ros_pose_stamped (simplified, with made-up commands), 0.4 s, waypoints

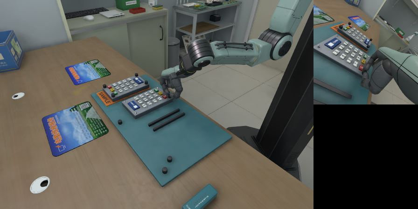R 549 44 39, 1 0 -100, 46 -89 0, 1, tips 22 42 129, 25 69 131, 8 54 75, -14 52 68. Base. Camera 656 705 522, -6 -78 -62, -100 9 -2
pose: {position: {x: 0.5488, y: 0.0438, z: 0.0393}, orientation: {x: -0.972, y: -0.235, z: -0.007, w: 0.000}}
gripper: {position: 0.0008}
thumb: {thumb_x: 0.0218, thumb_y: 0.0416, thumb_z: 0.1287}
index: {index_x: 0.0249, index_y: 0.0692, index_z: 0.1307}
middle: {middle_x: 0.0084, middle_y: 0.0538, middle_z: 0.0755}
ring: {ring_x: -0.0142, ring_y: 0.0522, ring_z: 0.0677}
base: {forward: 0.0000, left: 0.0000, turn_left: 0.000}

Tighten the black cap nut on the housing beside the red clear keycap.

pose: {position: {x: 0.5485, y: 0.0450, z: 0.0382}, orientation: {x: -1.000, y: 0.004, z: 0.001, w: -0.001}}
gripper: {position: 0.0007}
thumb: {thumb_x: 0.0232, thumb_y: 0.0482, thumb_z: 0.1260}
index: {index_x: 0.0256, index_y: 0.0637, index_z: 0.1284}
middle: {middle_x: 0.0084, middle_y: 0.0534, middle_z: 0.0762}
ring: {ring_x: -0.0137, ring_y: 0.0513, ring_z: 0.0681}
base: {forward: 0.0000, left: 0.0000, turn_left: -0.001}
